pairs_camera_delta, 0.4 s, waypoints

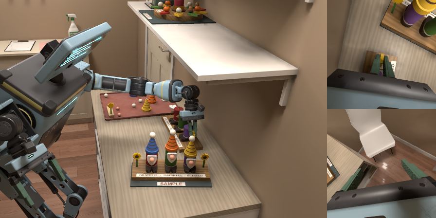R -343 233 909, 46 87 16, -48 40 -78, 110. L 146 125 1534, 7 99 8, -96 8 -26, 10. Base. Camera 920, 5 -88 -48

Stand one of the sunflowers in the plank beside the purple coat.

R: position x=+0 y=+0 z=+0 | L: position x=+0 y=+8 z=+6 rotation rx=+0.4 ry=+0.0 rz=+0.0 grip=-10 | base forward=+0 left=+0 turn_left=+0.0
